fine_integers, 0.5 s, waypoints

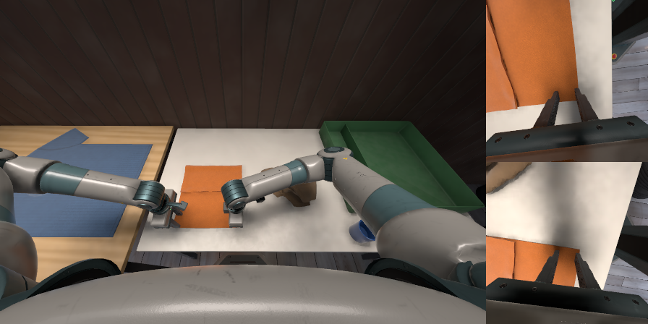R 331 25 18, 1 0 -100, -100 -1 -1, 40. L 329 280 17, 0 0 -100, -100 -2 0, 40. Base. Head 0 54. Camera 127 2 727, 58 0 -82, 0 -100 0
33131,2450,1813,-22344,22063,-99,4010,32861,27986,1735,-22377,22042,-20,4004,0,0,0,-13,9505

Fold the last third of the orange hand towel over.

33131,2450,1413,-22343,22064,-99,4010,32861,27986,1535,-22363,22044,-100,4005,-17,3,1,27,9484
